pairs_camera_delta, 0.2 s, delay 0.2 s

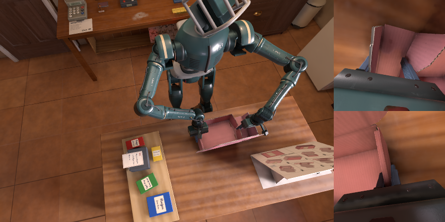R 194 178 1114, 13 74 66, -97 24 -8, 10. L 484 108 1142, -17 43 89, -96 15 -25, 67. Base. Camera 1984, -2 -39 -92

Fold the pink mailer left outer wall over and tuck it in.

R: position x=+0 y=+6 z=+8 rotation rx=-0.7 ry=+0.1 rz=+0.2 grip=-1 | L: position x=-9 y=-17 z=-42 rotation rx=-6.7 ry=-16.1 rz=+7.5 grip=-1 | base forward=+0 left=+0 turn_left=+0.0
